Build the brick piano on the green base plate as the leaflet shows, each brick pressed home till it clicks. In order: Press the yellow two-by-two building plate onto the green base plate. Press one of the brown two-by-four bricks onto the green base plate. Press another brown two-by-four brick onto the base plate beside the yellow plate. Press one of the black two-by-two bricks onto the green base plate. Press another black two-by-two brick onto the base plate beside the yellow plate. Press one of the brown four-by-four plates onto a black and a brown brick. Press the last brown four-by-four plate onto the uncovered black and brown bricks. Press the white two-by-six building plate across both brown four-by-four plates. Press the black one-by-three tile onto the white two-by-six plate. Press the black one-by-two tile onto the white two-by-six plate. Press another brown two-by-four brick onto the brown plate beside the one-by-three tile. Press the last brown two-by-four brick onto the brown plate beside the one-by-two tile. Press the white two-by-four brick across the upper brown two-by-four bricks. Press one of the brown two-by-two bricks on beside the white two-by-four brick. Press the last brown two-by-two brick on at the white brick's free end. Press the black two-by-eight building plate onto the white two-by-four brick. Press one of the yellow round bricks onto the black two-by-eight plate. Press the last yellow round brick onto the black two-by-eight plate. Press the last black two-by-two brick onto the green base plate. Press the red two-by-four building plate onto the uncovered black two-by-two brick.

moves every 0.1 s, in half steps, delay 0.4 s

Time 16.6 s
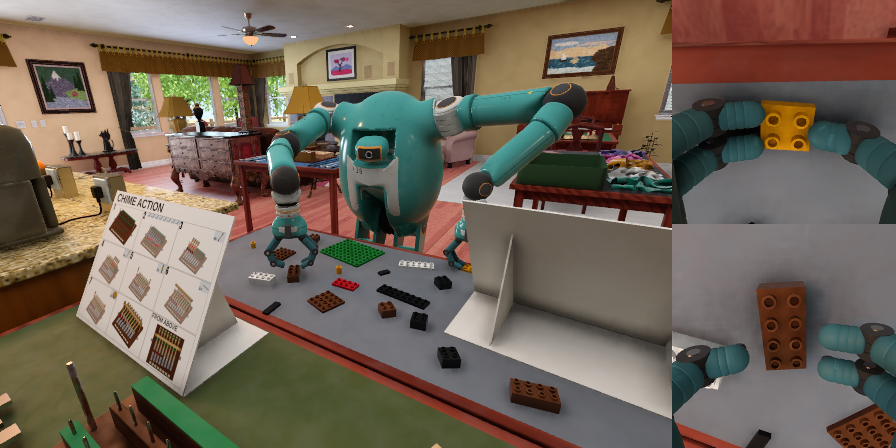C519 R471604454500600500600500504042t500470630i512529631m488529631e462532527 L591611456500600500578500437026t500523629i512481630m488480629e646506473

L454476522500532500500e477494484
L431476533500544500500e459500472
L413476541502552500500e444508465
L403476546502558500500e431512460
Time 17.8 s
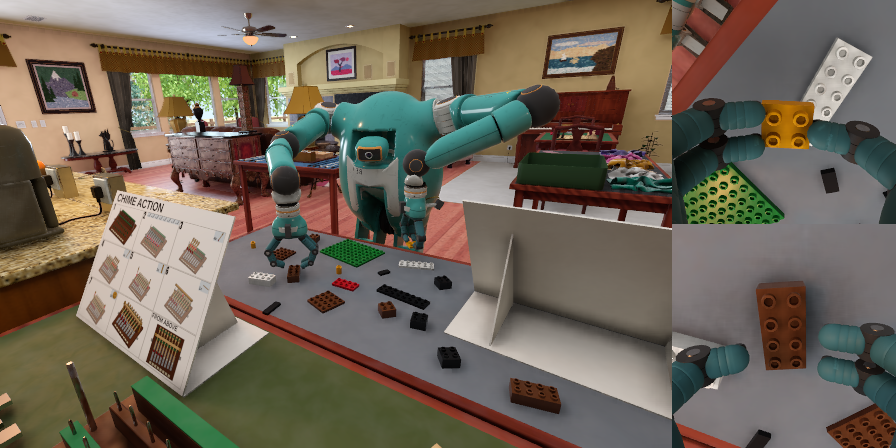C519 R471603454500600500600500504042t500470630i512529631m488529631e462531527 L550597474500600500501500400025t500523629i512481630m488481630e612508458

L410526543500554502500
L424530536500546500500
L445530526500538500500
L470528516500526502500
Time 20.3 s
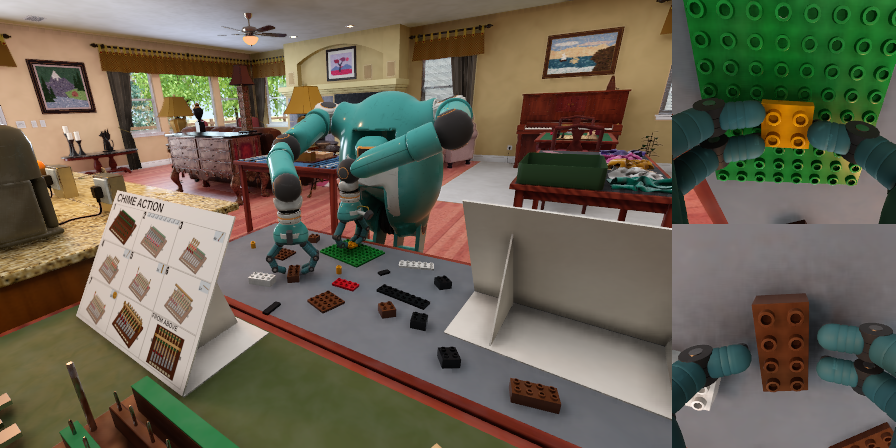C519 R471609455499600500600501505034t500474630i512526631m488526631e462535527 L512605491500600501427500432025t500523629i512481631m488481630e573519460

Rt500498499i500499499m500499499
Rt500501498i500498498m500498498
Rt500502498
Rt500504499i500498500m500498500
Ri500498500m500498500
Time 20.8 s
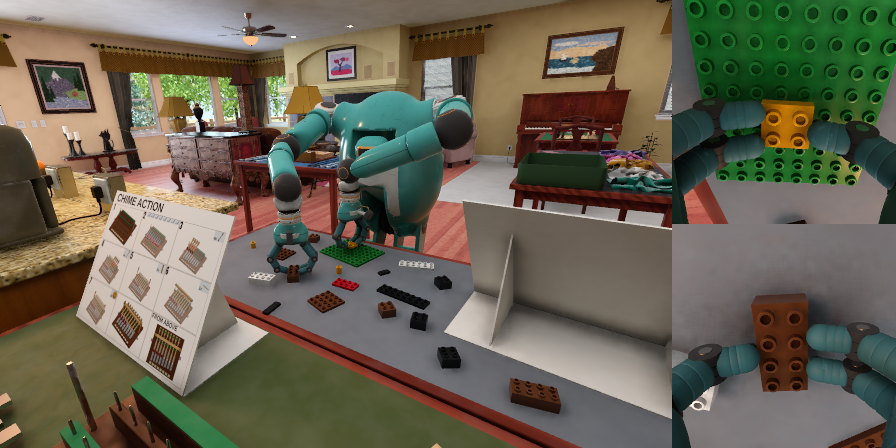C519 R471609455499600500600501505027t500476630i512521631m488521631e462535527 L512605491500600501427500432025t500523629i512481631m488481630e573519460

hold
Ri500497499m500497499
hold
Rt500503499 L500500500498500498500
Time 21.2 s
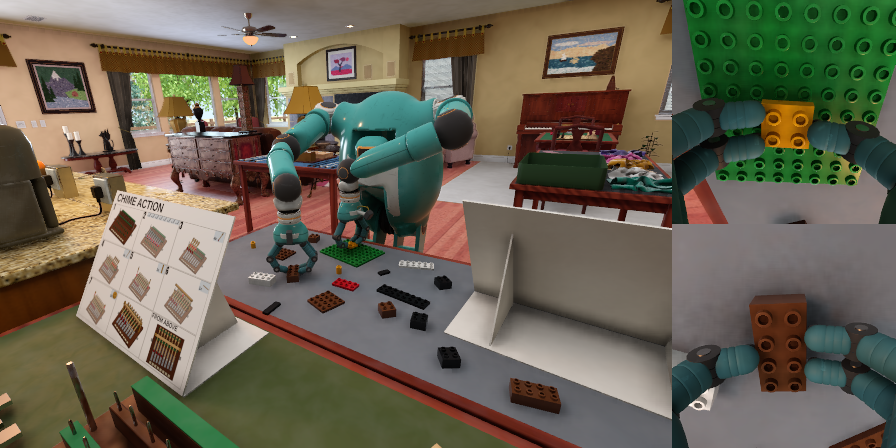C519 R471609455499600500600501505027t500477629i512520630m488520630e462535527 L512605491500600501427500432025t500523629i512481631m488481630e573519460

R500500500 L500500500497500495500
R500498500
R500496500
R500496500
R500494500
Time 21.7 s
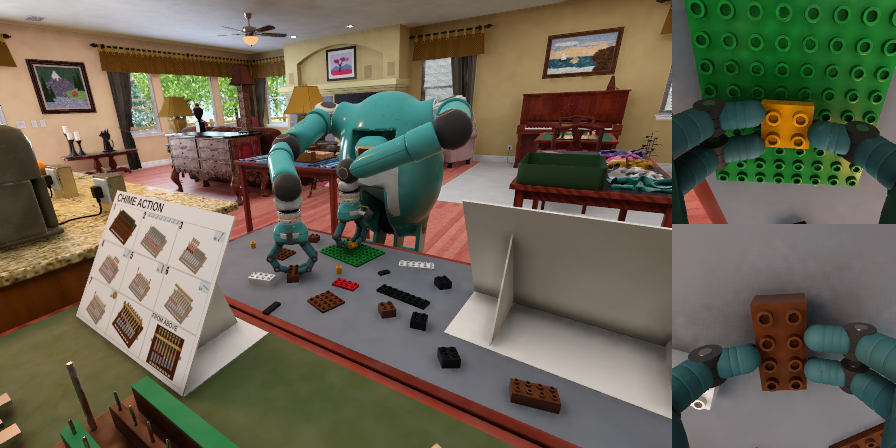C519 R471608455499600500600501505026t500477629i512520630m488520630e462534527 L512605491502600500427501432025t500523629i512481631m488481630e572519460

R500492500t500504498i500496499m500496499
R500490500t500505498
R500490500t500506498
R500492500i500495498m500495498
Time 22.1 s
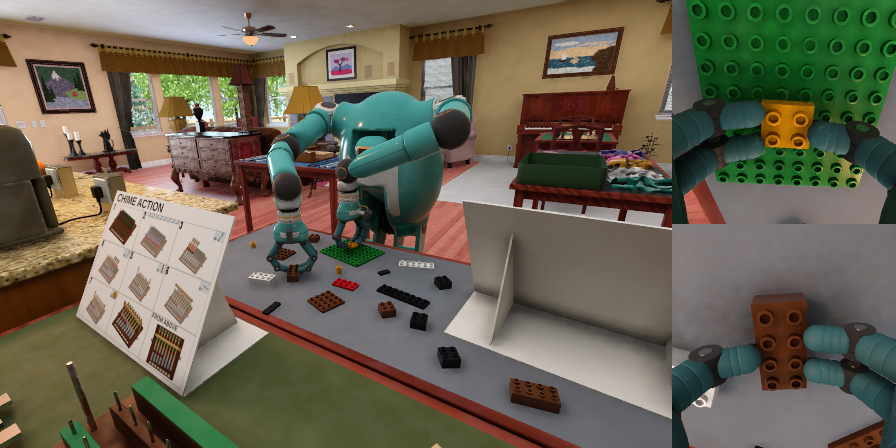C519 R471608455499600500600501505025t500477629i512520630m488520630e462534528 L512605491502600499427501432025t500523629i512481631m488481630e572519460

R500496500t500507497i500494498m500494498
Rt500508497
hold
Rt500509496i500493497m500493497
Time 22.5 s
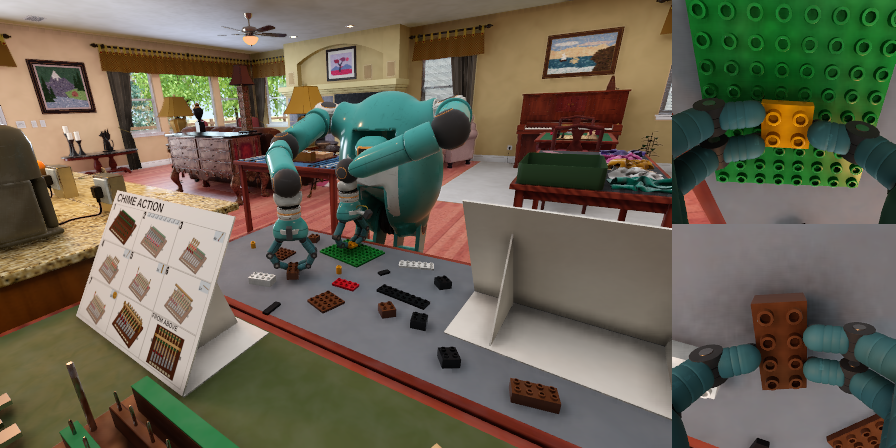C519 R471605455499600500600501505025t500477630i512519631m488519631e461533528 L512605491502600499427501432025t500523629i512481631m488481630e572519460

Rt500510495i500492496m500492496
L501500496
L501502494500498500500
Rt500511494i500490496m500490496 L501504494
L501504494500498500500
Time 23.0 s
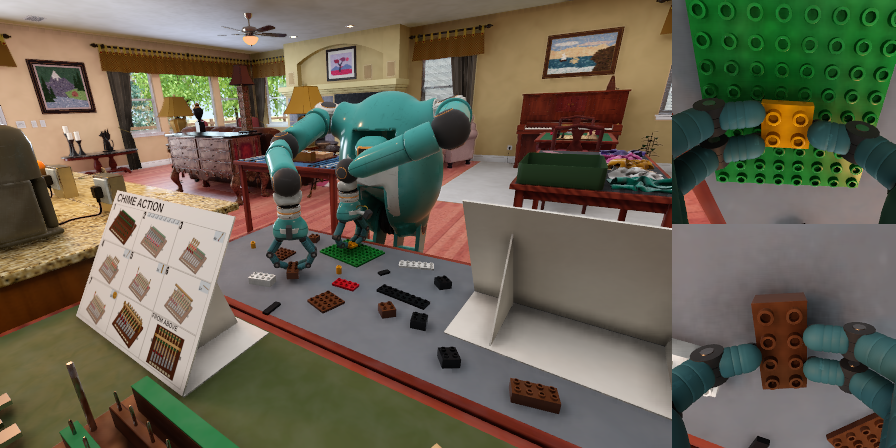C519 R471605455499600500600501505025t500477630i512520631m488519631e461533528 L512605491502600499427501432025t500523629i512481631m488481630e572519460

L501506494
L503508495500498500500
L503508497
L500508498
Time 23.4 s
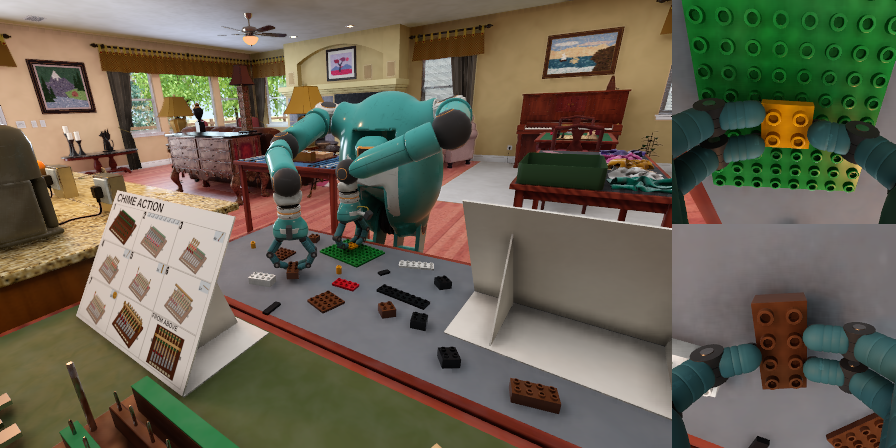C519 R471605455499600500600501505025t500477630i512519631m488519631e461533528 L512606490502600499428501431025t500523629i512481631m488481630e572519460

L500508500
L500506500
L500504500
hold
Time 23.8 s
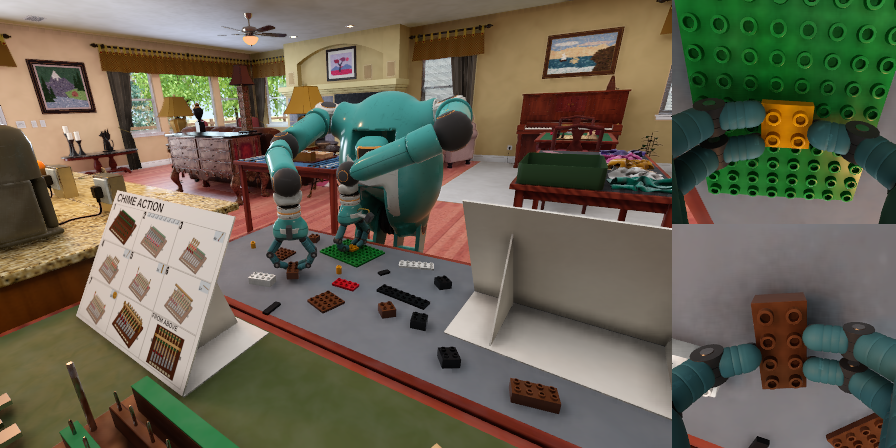C519 R471605455499600500600501505025t500477630i512519631m488519631e461533528 L513608489502600499428501430025t500523629i512481631m488481630e573520460

hold
L500508500t500485492i500513493m500511496
L500512500t500483490i500515492m500512494e495500503
L500516500m500513494
L500516500
L500518500
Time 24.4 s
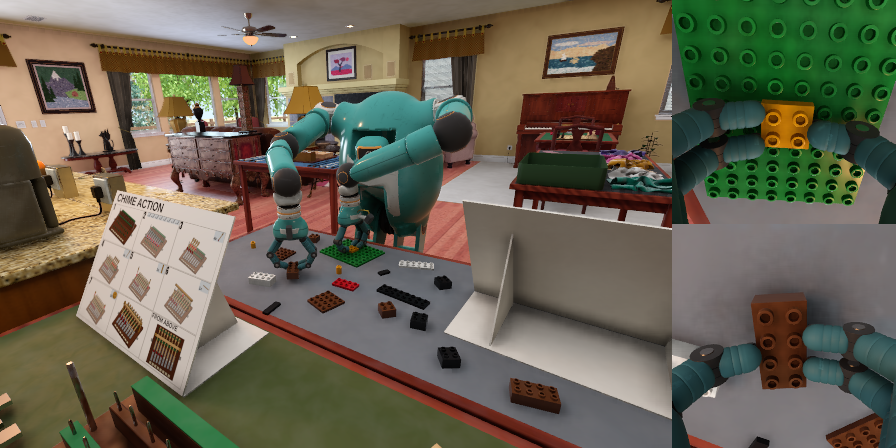C519 R471605455500600500600501505025t500477630i512519631m488519631e461533528 L513608489502600499428501430025t500523629i512481630m488480630e573520460

L500520500
hold
hold
L502512500
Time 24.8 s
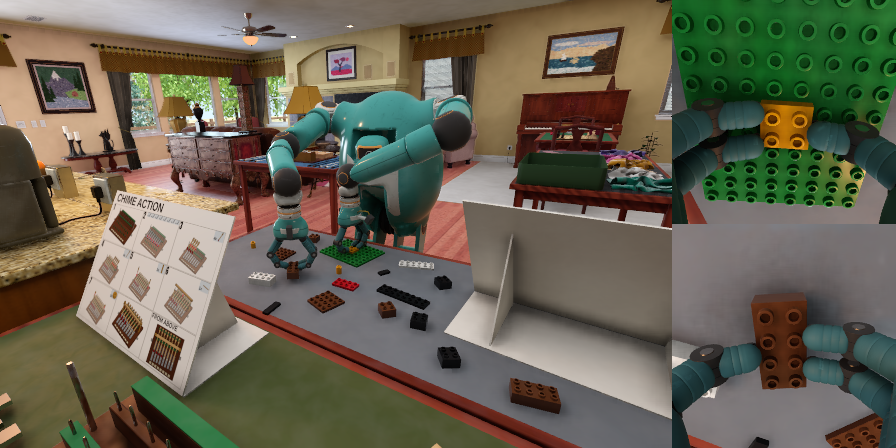C519 R471606455500600500600500505025t500477630i512519631m488519631e462533528 L512609489501600499428500430026t500523628i512480630m488480630e572520461

L502508500t500487495i500512496m500511496
L502504500t500496499i500504499m500504499
L500502500t500501500i500499500m500499500
L500500500t500502500i500498500m500498500
hold
L500498502
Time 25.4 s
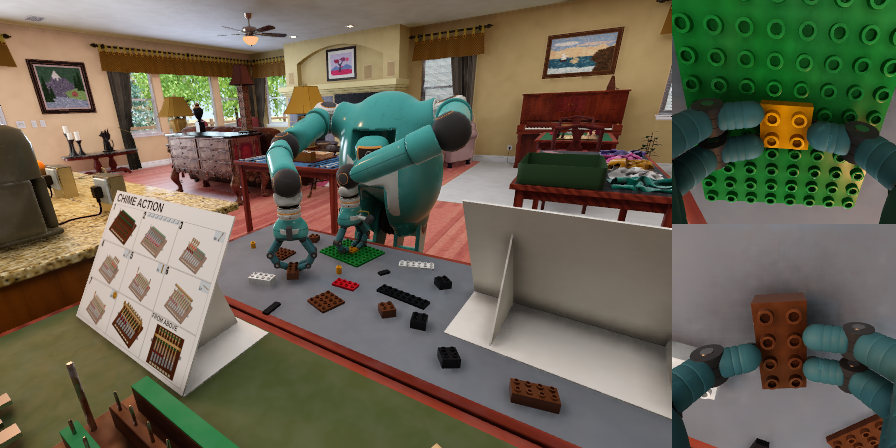C519 R471606455500600500600500505025t500477630i512519631m488519631e461533528 L512609489502600499428501430025t500523628i512480630m488480630e572520460

L500494502t500495501i500504501m500503501
Lt500494501m500504501
Li500505500m500504500
Lt500498499i500503498m500502499
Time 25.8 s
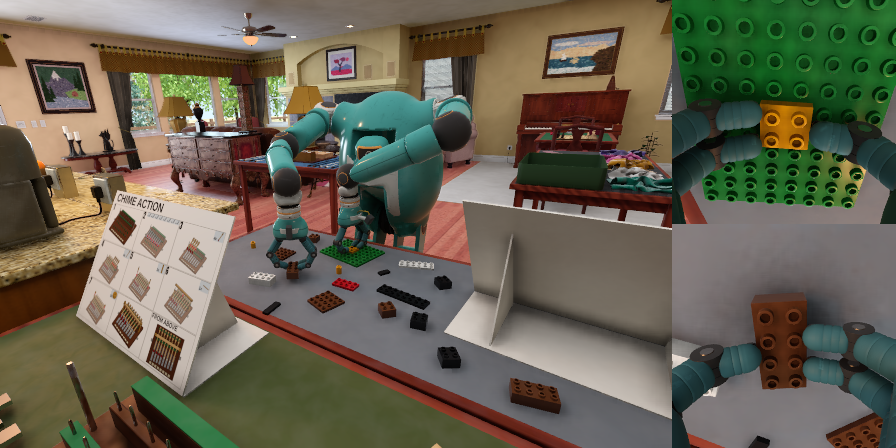C519 R471605455499600500600501505025t500477630i512519631m488519631e461533528 L513609489502600499428501430029t500524628i512479630m488479630e572520461

Lt500491495i500509495m500506497
Lt500485491i500514492m500511494
Lt500482489i500516491m500512493
L502506500t500481489i500517491m500513493
L502512500502500498500
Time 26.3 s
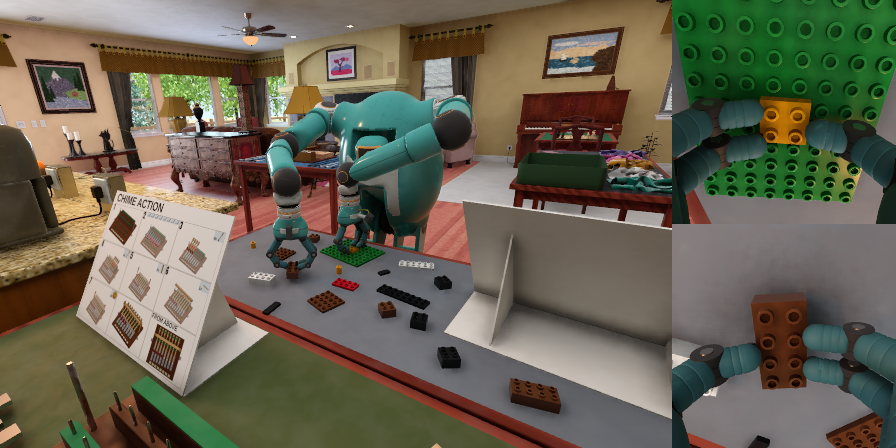C519 R471605455499600500600501505025t500477630i512519631m488519631e461533528 L512608489502600499428501430023t500521630i512480631m488482630e572519460

L500516500503500497500
L500516500503500497500
L502518500
L502520500
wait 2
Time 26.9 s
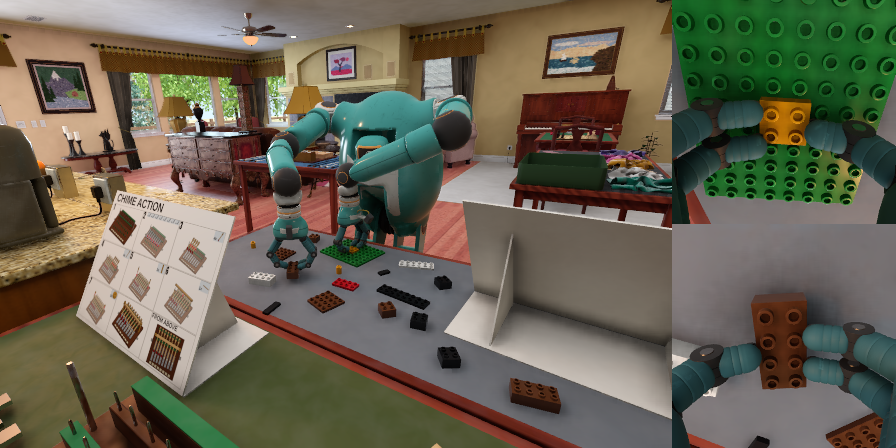C519 R471605455499600500600501505025t500477630i512519631m488519631e462533528 L512608489503600500428502430024t500521630i512479631m488482630e572520461

L502512500
L502506500498500500500t500486493i500514495m500511496
L502500500498500502500t500495498i500505499m500504499
L502496500498500502500t500501500i500499500m500499500
L502494500t500502500i500497500m500497500
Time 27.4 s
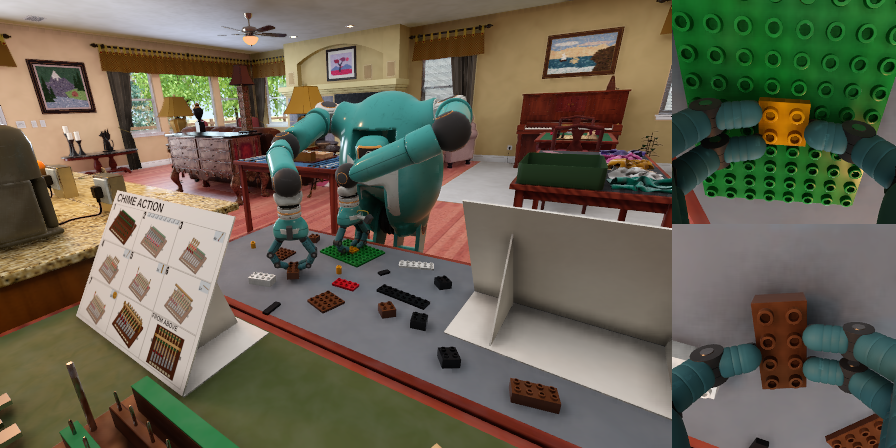C519 R471606455500600500600500505025t500477630i512519631m488519631e462533528 L512608489503600501428503430024t500521629i512479631m488482630e572520461

L500494500t500503500
L500496500t500502500i500498500m500497500
hold
Lm500498501
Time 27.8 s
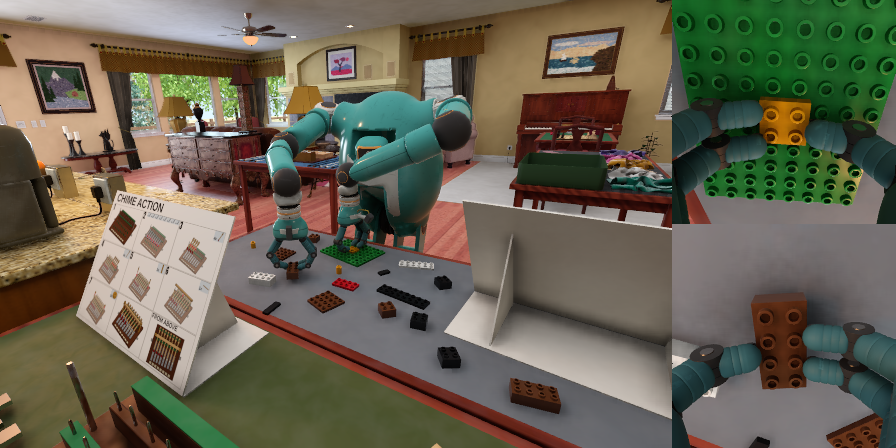C519 R471605455499600500600501505025t500477630i512519631m488519631e461533528 L513607489502600499428501430025t500522630i512479631m488481630e572519460

hold
R502500502 L500500500t500503500i500497500m500496501
R507494506500496500500 L500492500500498502500t500506500i500494500m500493500
R516486512500492500500 L500482498500494502500
R534474522500486500500e471484510 L509470488500490500500
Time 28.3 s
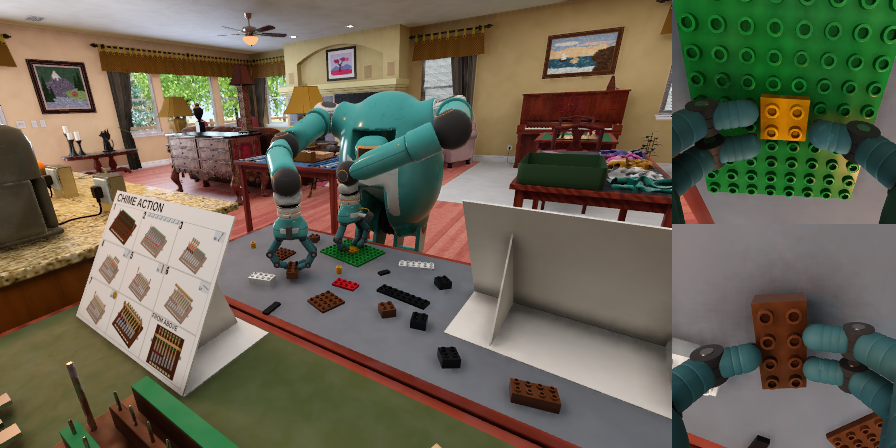C519 R471605455499600500600501505025t500477630i512519631m488519631e461533528 L513607489502600499428501430030t500524630i512477631m488478631e573519460

R550464534500480498500e466478513 L520462476500486500500
R564462543502474498500e471482512 L537462455500482500500
R575466550502470500500e479488510 L551470438502478500500
R584480556502468500500e488496506 L559476429502476500500
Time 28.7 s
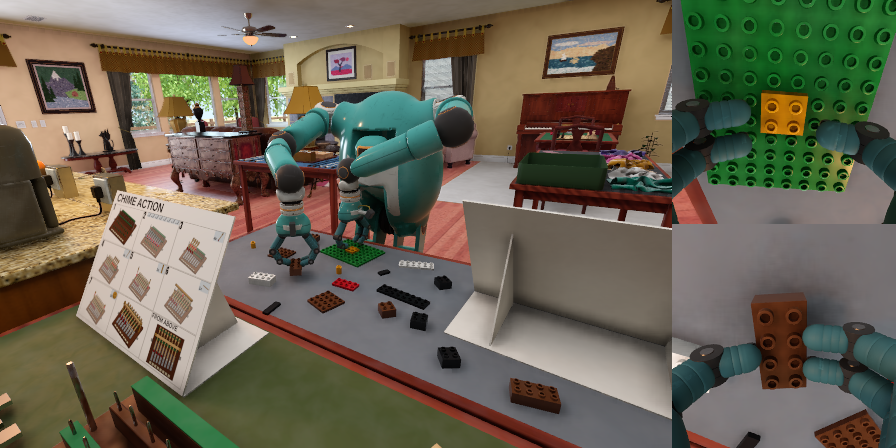C519 R475602458499600500599501511025t500477630i512519631m488519631e457531529 L513603488501600499431500427041t500529629i512471631m488471631e575516460

R587488557502468498500e498498502 L560476426500476500500
R589502559502466498500 L559480429500476500500
R589510561502466498500 L556482433502478500500
R589514559502468498500 L545488445500482500500
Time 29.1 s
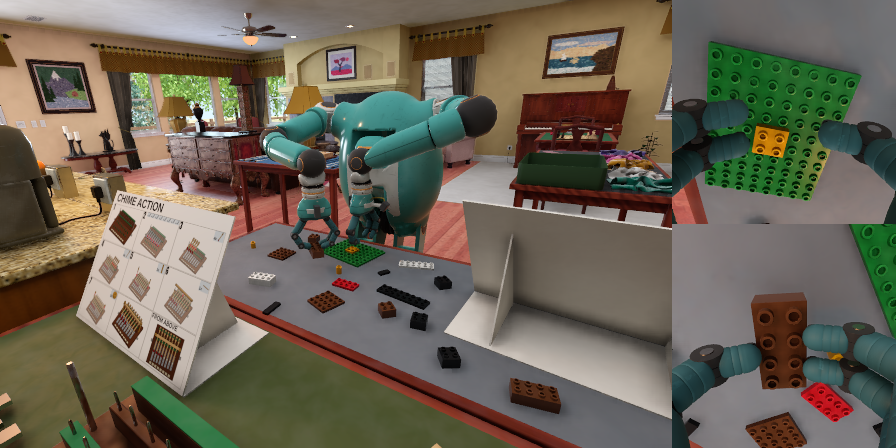C519 R491595469499600500595501532025t500477630i512519631m488519631e452528531 L524595476501600500444500417042t500530629i512471631m488471631e590510457

R586514557502470498500 L534498459500486500500
R575518550500472498500 L518508477500490500500e516496502
R559520538500476498500 L506514491500494500500
R534520522502484498500 L500510498
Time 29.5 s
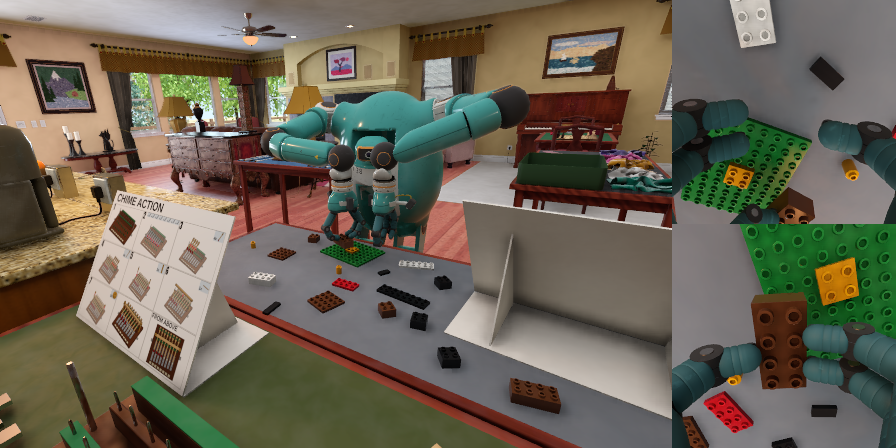C519 R510596482500600501583500555025t500477630i512519631m488519631e455530530 L536591462500600500458500409042t500530629i512471631m488471631e605507457

R512520509502492498500 L500504500
R503514503500496498500
hold
hold
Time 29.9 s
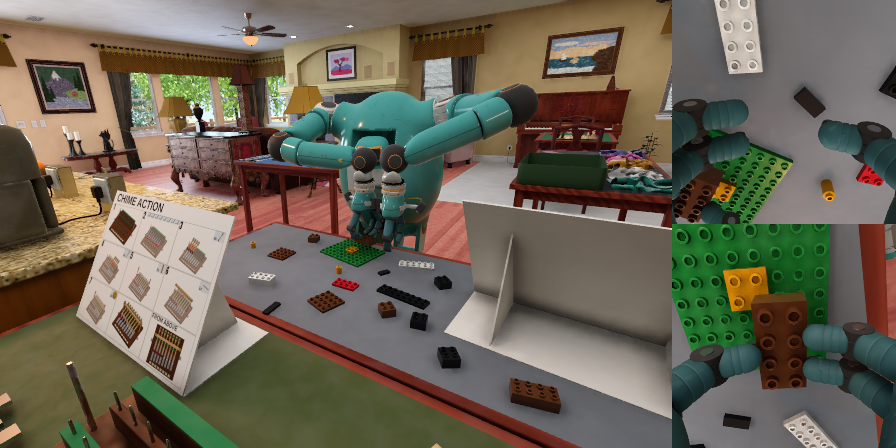C519 R523600491500600502572498569025t500477630i512519631m488519631e460533528 L539593458500600501463500407042t500530629i512471631m488471631e607507457

hold
R500502500
R500508500498502500500
R500512500496504501500
R500510500
R500510500
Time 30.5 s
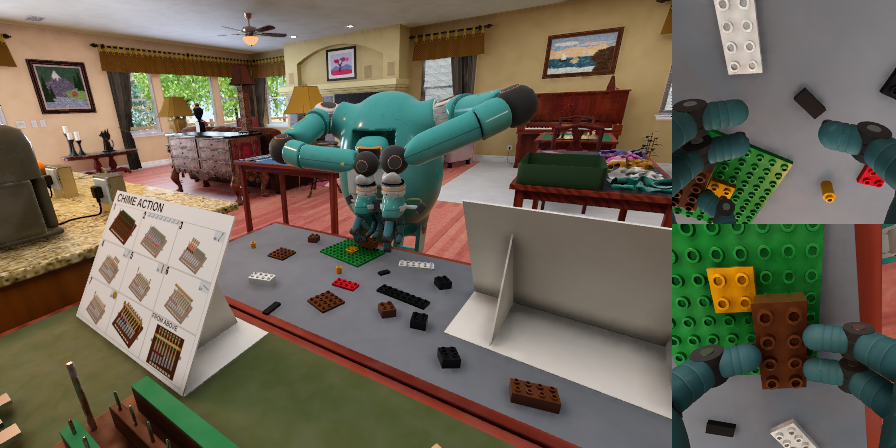C519 R524602491501600502571498570025t500477630i512519631m488519631e460535528 L539593459500600500463500407042t500530629i512471631m488471631e607507457

R500510500
R500508500
hold
R498502498
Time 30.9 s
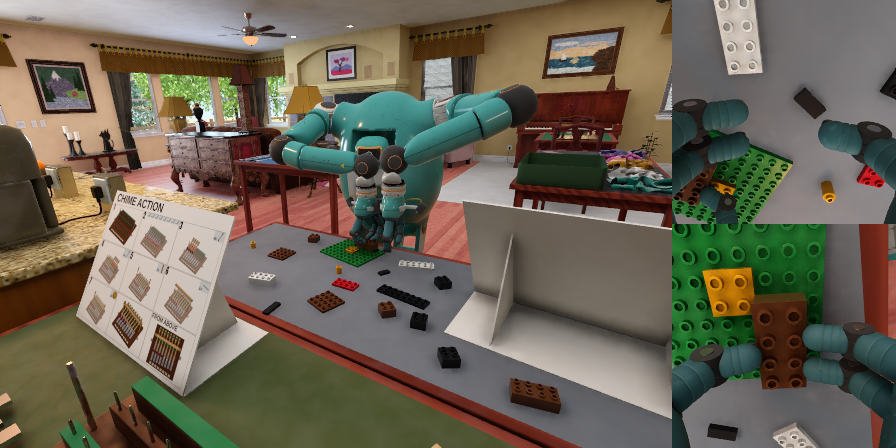C519 R524604491501600500572499569025t500477630i512519631m488519631e460536529 L539593459500600500463500407042t500530629i512471631m488471631e607507457

R498504498
R500506500
hold
hold
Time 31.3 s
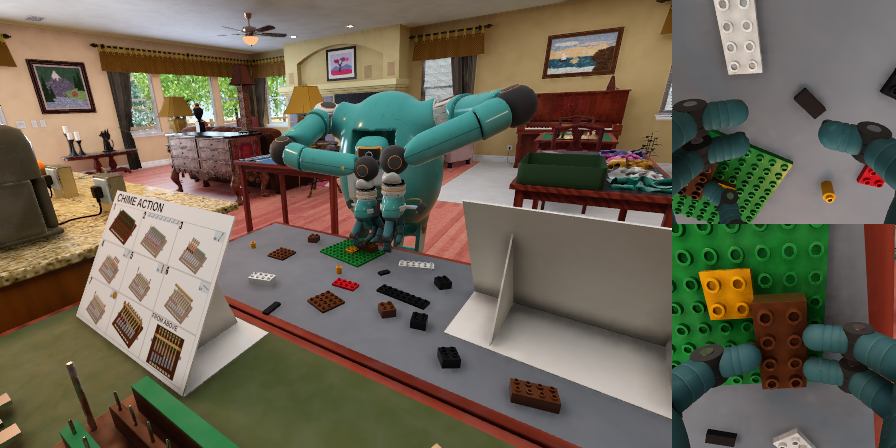C519 R524605491501600500572499569025t500477630i512519631m488519631e460536529 L539593459500600500463500407042t500530629i512471631m488471631e607507457

R500512500502500498500t500514493i500489495m500489495
R500518500503500497500t500518489i500485492m500485492
R500524500503500497500t500519489
R500528500503500497500i500484492m500484492
R500526500
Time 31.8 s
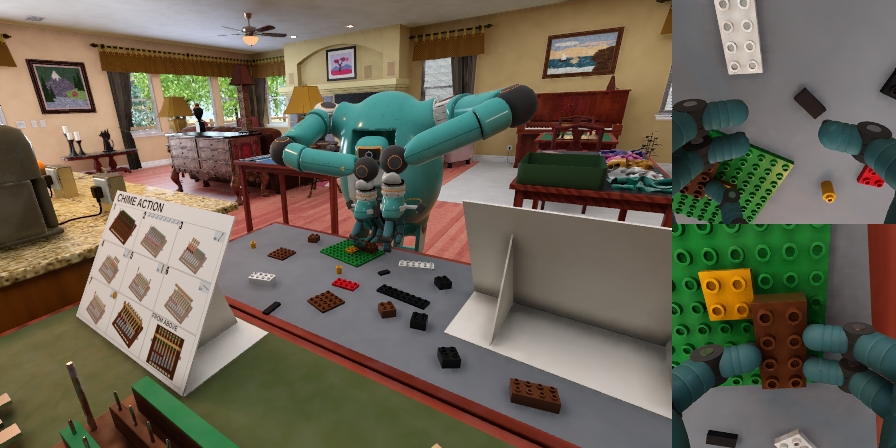C519 R524606491501600500572499569025t500477630i512519631m488519631e460537529 L539593459500600500463500407042t500530629i512471631m488471631e607507457

R500528500502500498500
hold
hold
R500518502502500502500
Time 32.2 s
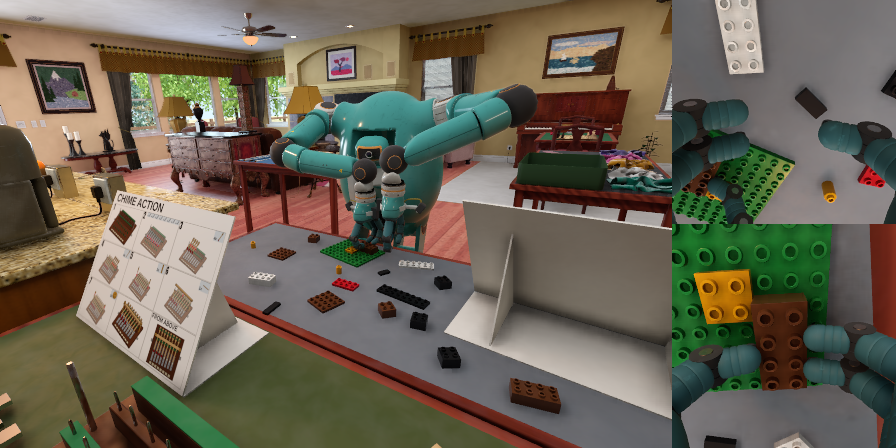C519 R524607491503600502572496569025t500477629i512520630m488520630e460538530 L539593459500600500463500407042t500530629i512471631m488471631e607507457

R500508502499500504500t500514494i500487495m500487495
R502504502497500505500t500505498i500495499m500495499
R502500502t500499499i500501500m500501500
R500498500t500498499i500503500m500502500
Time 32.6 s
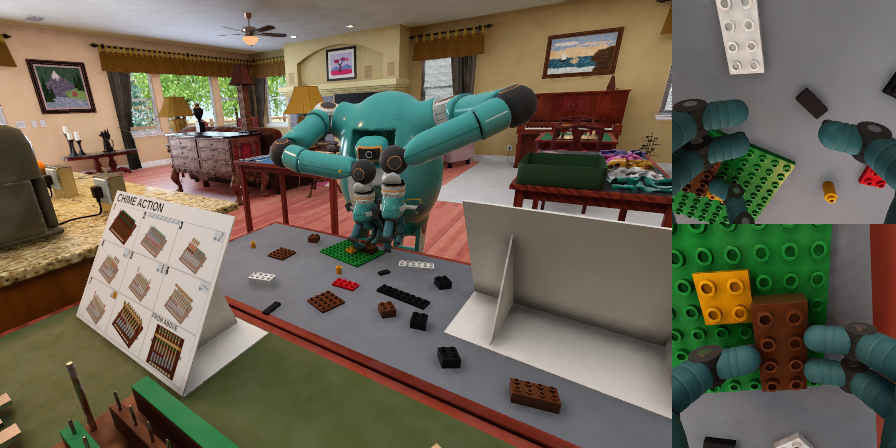C519 R524607491504600502572496569026t500477628i512520630m488520630e460538530 L539594459500600501463501407042t500530629i512471631m488471631e607507457

Rt500497499i500504500m500504500
Rt500496500i500506500m500506500
Rt500498501m500505500
Rt500499501
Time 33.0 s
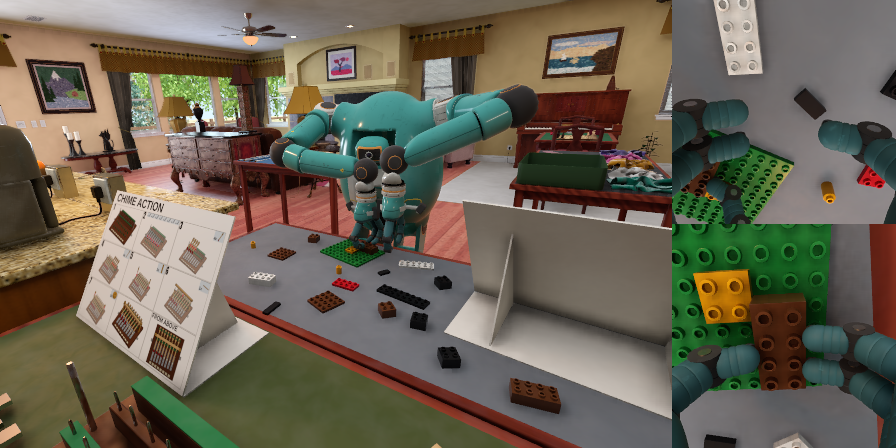C519 R524607491501600500572499569026t500476628i512519630m488519630e460538529 L539593459500600500463500407042t500530629i512471631m488471631e607507457

hold
Rt500497501i500503501m500503501
R500490500i500503501m500503501 L507500495500498500500
R500476502500500502500m500503500 L514498491500496500500
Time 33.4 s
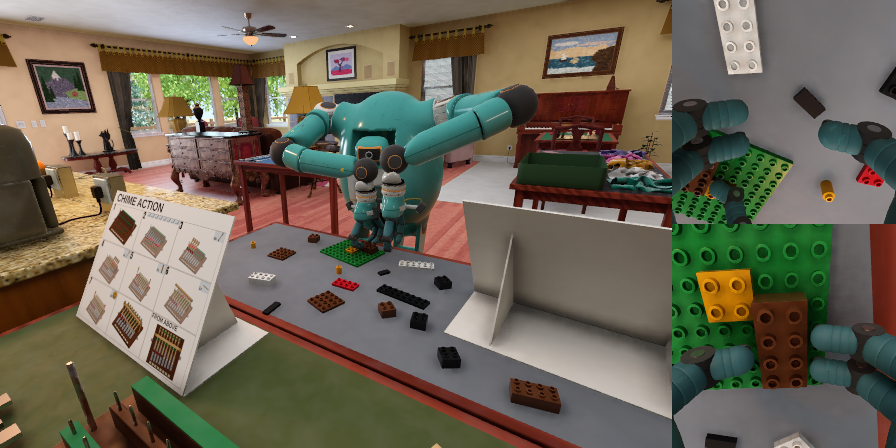C519 R524606491501600500572499569035t500473629i512525630m488525630e460537529 L539593458500600500463500407042t500530629i512471631m488471631e607507457

R500458502500502502500e497470493 L528496484500492500500
R502448500500504502500i500501500 L541494474500488500500
R502454498500504500500 L551492467500486500500
R500470500 L555492465500486500500
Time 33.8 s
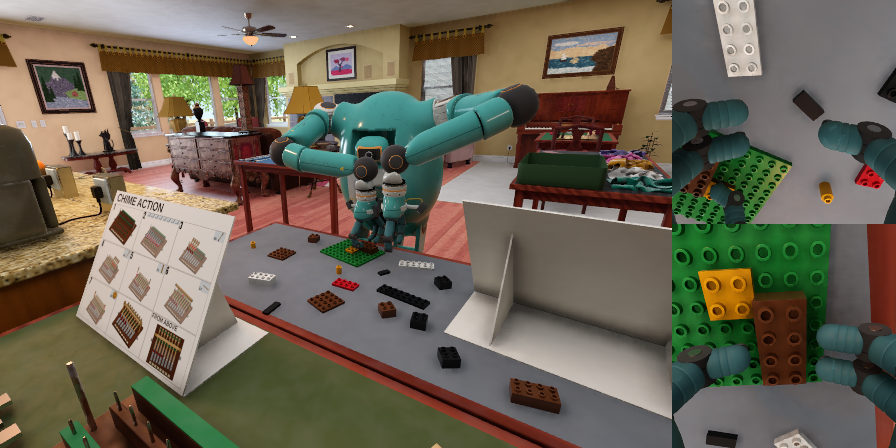C519 R523604491501600500572499569041t500470630i512528631m488528631e460536529 L540593458500600500464500407042t500530629i512471631m488471631e609506458

R498486502 L548498470500486500500
R500496500 L535504479500490498500
R500500500 L519512488500494498500
L507514495500496500500
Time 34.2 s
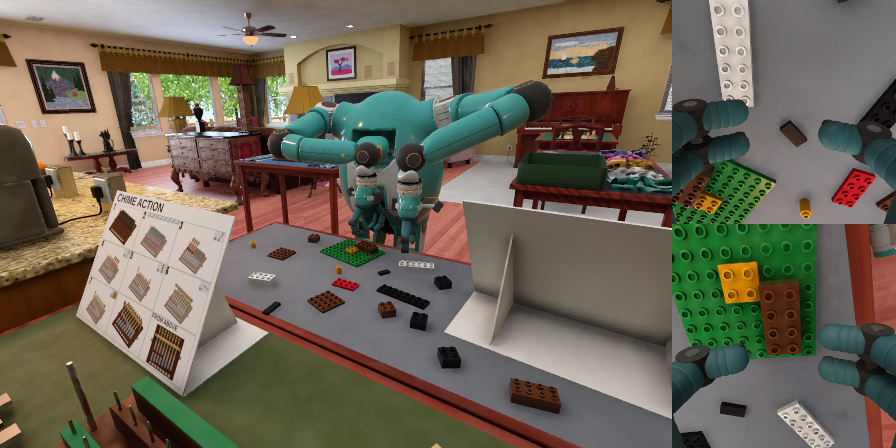C519 R524594491500600500574500567042t500470630i512529631m488529630e459530528 L551591451499600500474500403042t500530629i512471631m488471631e619504460

L500510500
hold
L500502500
hold
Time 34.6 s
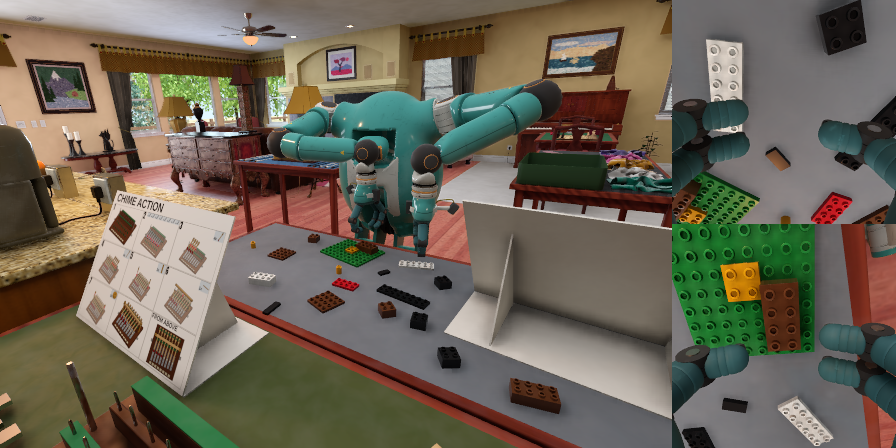C519 R524594491500600500574500567042t500470630i512529631m488529630e459530528 L556593448500600500480500402042t500530629i512471631m488471631e623505461

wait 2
B500501498
B498504492
B496508483
B494512474
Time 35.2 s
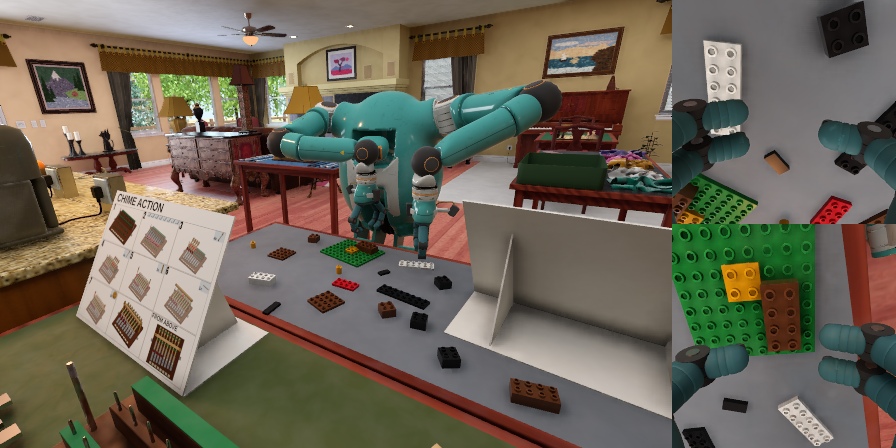C519 R524594491500600500574500567042t500470630i512529631m488529630e459530528 L556593448500600500480500402042t500530629i512471631m488471631e623505461

B492516465
L500500500 B491520457
B490523450
B488526443
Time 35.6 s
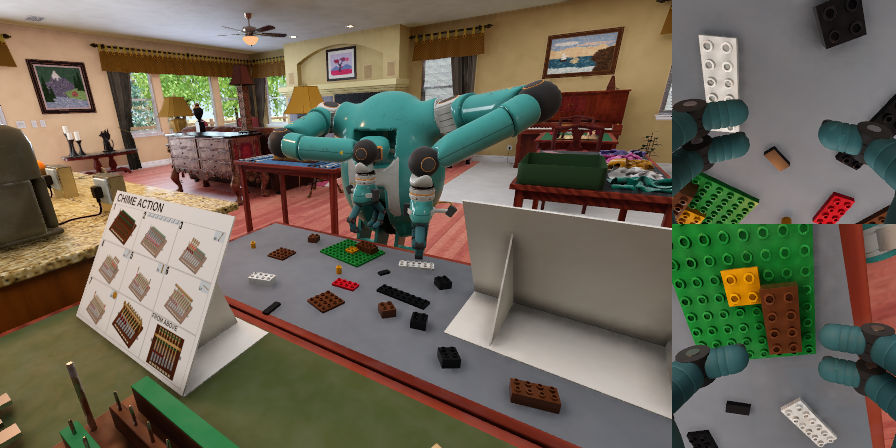C519 R523594492500600500577500564042t500470630i512529631m488529630e460530532 L553593448500600500475500403042t500530629i512471631m488471631e621505457

B487529437
B487532432
B486534428
B485535424
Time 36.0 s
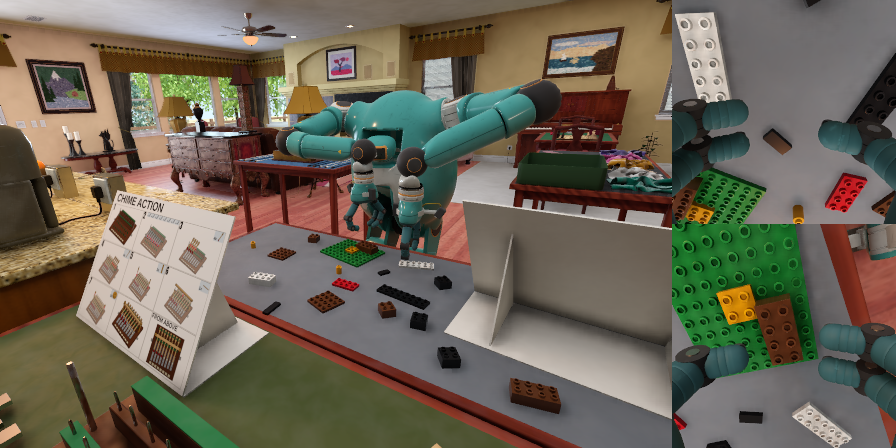C519 R522594495501600500586500551042t500470630i512529631m488529630e466530544 L545593447500600500461500408042t500530629i512471631m488471631e613505446

B485536422
B484537420
B484537419
B485537420
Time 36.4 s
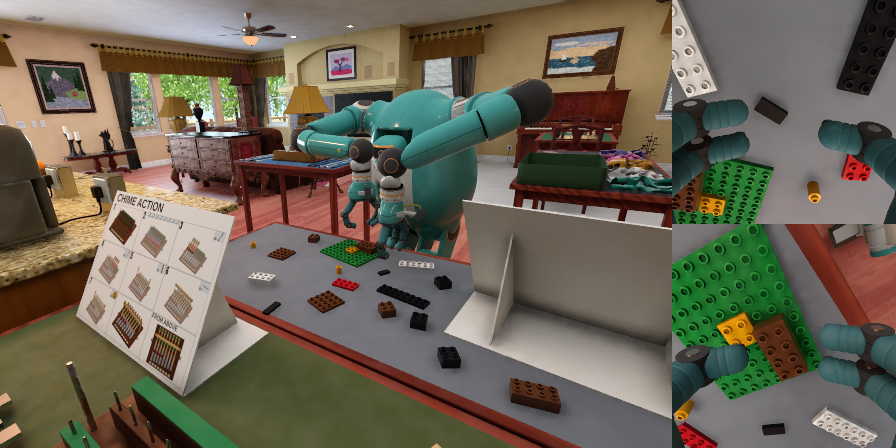C519 R521594501500600500595500531042t500470630i512529631m488529630e477530561 L533593448500600500441500419042t500530629i512471631m488471631e599505433

B485537422
B485535425
B486533428
B487531433
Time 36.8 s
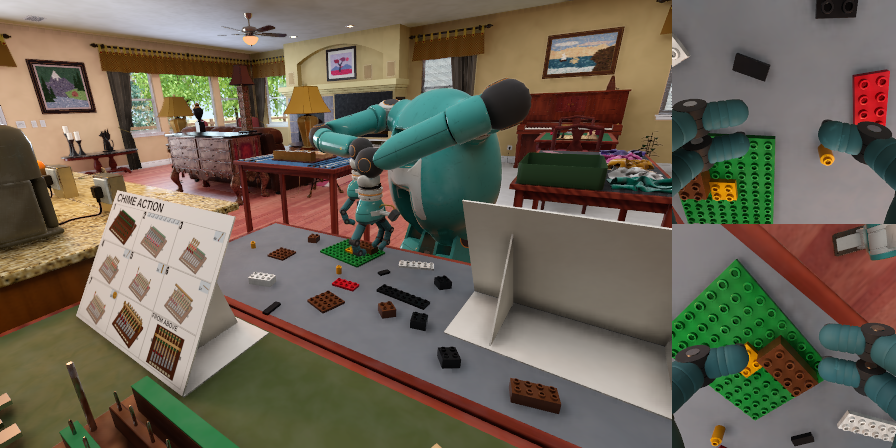C519 R521594507500600500600500507042t500470630i512529631m488529630e493530576 L520593453500600500423500436042t500530629i512471631m488471631e580505422

B487529438
B488526444
B490522451
B491519459
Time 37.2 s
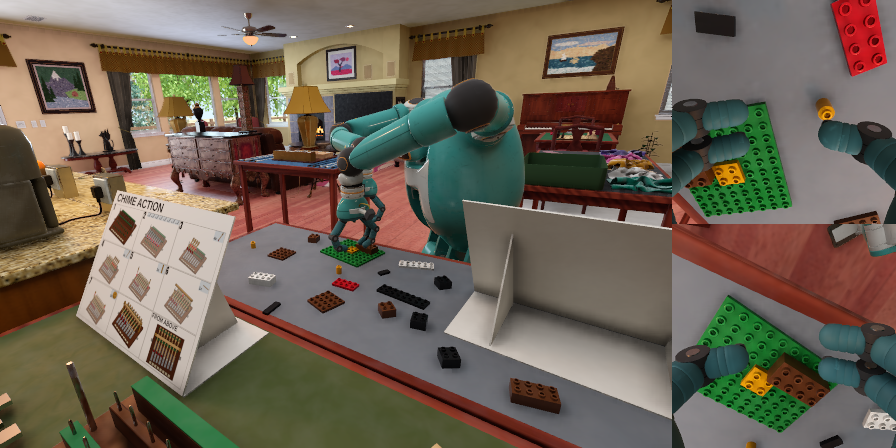C519 R523594512500600500599500484042t500470630i512529631m488529630e511530585 L510593460500600500411500455042t500530629i512471631m488471631e561505416

B493515467
B495511475
B497507484
B498503493
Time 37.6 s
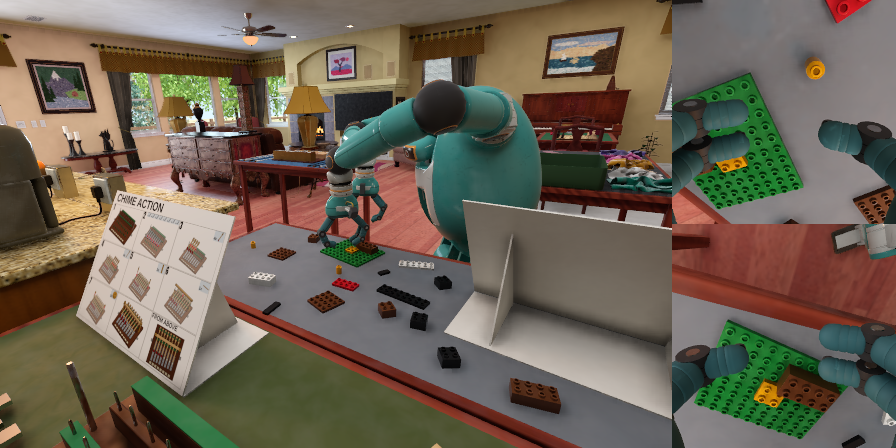C519 R525594515500600500595500469042t500470630i512529631m488529630e524530589 L504593465500600500405500469042t500530629i512471631m488471631e548505414

hold
hold
hold
hold
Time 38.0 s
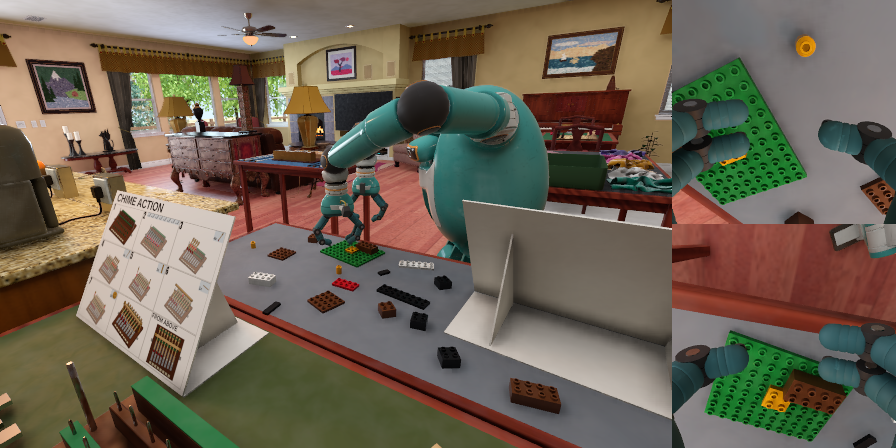C519 R525594516500600500593500464042t500470630i512529631m488529630e529530590 L502593468500600500403500474042t500530629i512471631m488471631e543505414

L505500489500498500500
L510500476500496500500
L517502453500490500500
L524502430500486500500
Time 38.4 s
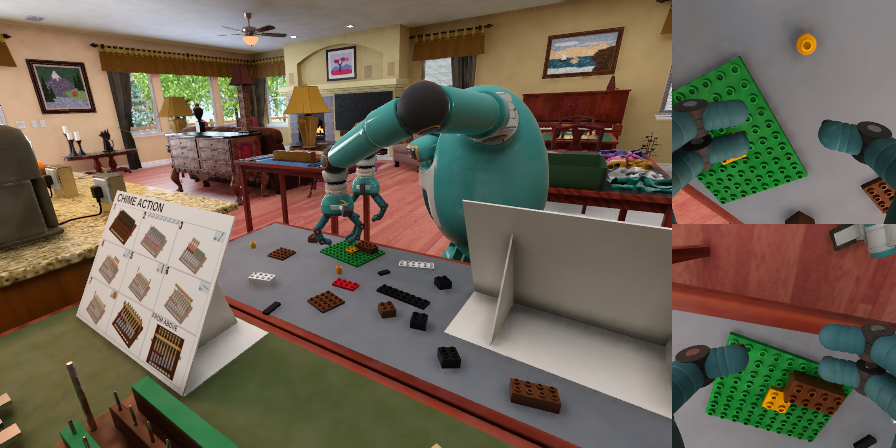C519 R525594516500600500593500464042t500470630i512529631m488529630e529530590 L502593468500600500403500474042t500530629i512471631m488471631e543505414

L532502407500482500500
L538502390500480500500
L543502383500478500500
L544502379500476500500
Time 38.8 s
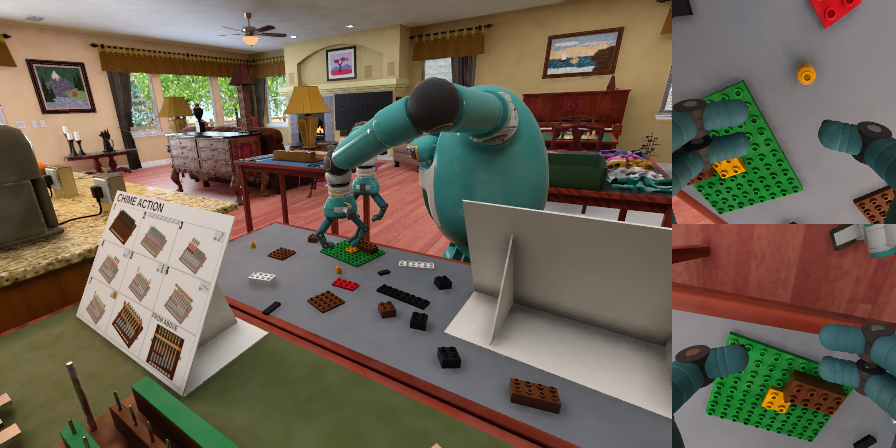C519 R525594516500600500593500464042t500470630i512529631m488529630e529530590 L506594458500600500405500468042t500530629i512471631m488471631e551504408

L542504378498476500500
L544504381498476500500
L548502382500476500500
L552502381500476500500
